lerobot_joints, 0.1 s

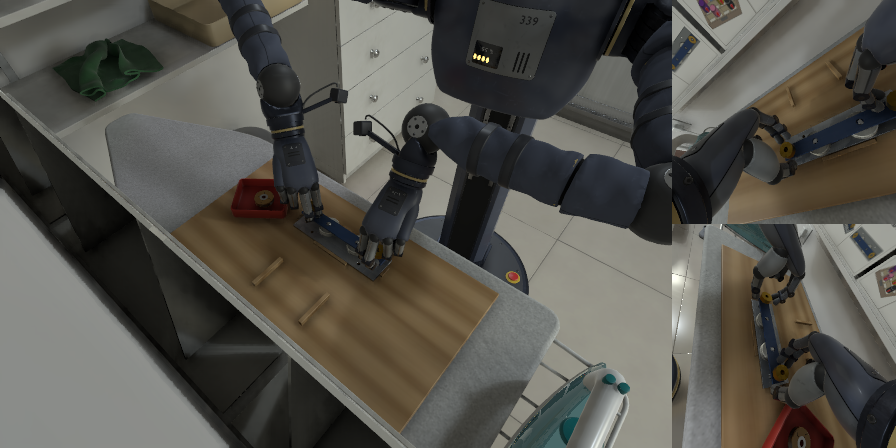R joints 117 67 -136 126 74 -32 19, 443 -219 935, -1 0 -100, 72 70 -1, 33, tips 14 22 125, 24 71 125, 6 71 125, -10 40 66, -22 39 60. L joints 82 12 -95 109 43 -90 97, 472 -57 936, 0 -1 -100, -100 4 0, 33, tips 14 -23 124, 23 -71 125, 7 -71 126, -10 -40 66, -22 -39 60. Torso joints 703. Base. Camera 859 129 1536, -52 -36 -78, -52 85 -5
{"right_j1.pos": 117.0, "right_j2.pos": 67.2, "right_j3.pos": -136.4, "right_j4.pos": 125.7, "right_j5.pos": 73.7, "right_j6.pos": -31.6, "right_j7.pos": 19.5, "right_grip.pos": 35, "right_thumb_x.pos": 14.5, "right_thumb_y.pos": 22.2, "right_thumb_z.pos": 124.5, "right_index_x.pos": 24.0, "right_index_y.pos": 70.7, "right_index_z.pos": 125.2, "right_middle_x.pos": 6.4, "right_middle_y.pos": 70.5, "right_middle_z.pos": 125.2, "right_ring_x.pos": -9.9, "right_ring_y.pos": 40.1, "right_ring_z.pos": 65.6, "right_little_x.pos": -21.7, "right_little_y.pos": 38.9, "right_little_z.pos": 59.7, "left_j1.pos": 81.6, "left_j2.pos": 11.7, "left_j3.pos": -95.1, "left_j4.pos": 109.3, "left_j5.pos": 43.0, "left_j6.pos": -90.4, "left_j7.pos": 97.3, "left_grip.pos": 35, "left_thumb_x.pos": 14.4, "left_thumb_y.pos": -22.9, "left_thumb_z.pos": 124.1, "left_index_x.pos": 23.3, "left_index_y.pos": -71.0, "left_index_z.pos": 125.4, "left_middle_x.pos": 6.8, "left_middle_y.pos": -71.3, "left_middle_z.pos": 125.7, "left_ring_x.pos": -9.7, "left_ring_y.pos": -40.2, "left_ring_z.pos": 65.7, "left_little_x.pos": -21.7, "left_little_y.pos": -38.8, "left_little_z.pos": 59.6, "t1.pos": 703.0, "forward.pos": 0.0, "left.pos": 0.0, "turn_left.pos": 0.0}

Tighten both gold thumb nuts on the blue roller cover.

{"right_j1.pos": 113.4, "right_j2.pos": 67.8, "right_j3.pos": -131.3, "right_j4.pos": 120.6, "right_j5.pos": 96.6, "right_j6.pos": -32.6, "right_j7.pos": -14.1, "right_grip.pos": 35, "right_thumb_x.pos": 14.6, "right_thumb_y.pos": 22.0, "right_thumb_z.pos": 124.6, "right_index_x.pos": 24.0, "right_index_y.pos": 69.9, "right_index_z.pos": 125.1, "right_middle_x.pos": 6.4, "right_middle_y.pos": 70.6, "right_middle_z.pos": 125.2, "right_ring_x.pos": -9.9, "right_ring_y.pos": 40.0, "right_ring_z.pos": 65.4, "right_little_x.pos": -21.4, "right_little_y.pos": 38.8, "right_little_z.pos": 59.7, "left_j1.pos": 80.4, "left_j2.pos": 6.7, "left_j3.pos": -93.4, "left_j4.pos": 105.1, "left_j5.pos": 44.7, "left_j6.pos": -101.1, "left_j7.pos": 108.1, "left_grip.pos": 35, "left_thumb_x.pos": 14.6, "left_thumb_y.pos": -22.8, "left_thumb_z.pos": 124.1, "left_index_x.pos": 23.3, "left_index_y.pos": -71.0, "left_index_z.pos": 125.4, "left_middle_x.pos": 6.7, "left_middle_y.pos": -71.7, "left_middle_z.pos": 125.7, "left_ring_x.pos": -9.7, "left_ring_y.pos": -40.2, "left_ring_z.pos": 65.7, "left_little_x.pos": -21.5, "left_little_y.pos": -38.6, "left_little_z.pos": 59.6, "t1.pos": 700.6, "forward.pos": 0.0, "left.pos": 0.0, "turn_left.pos": 0.0}
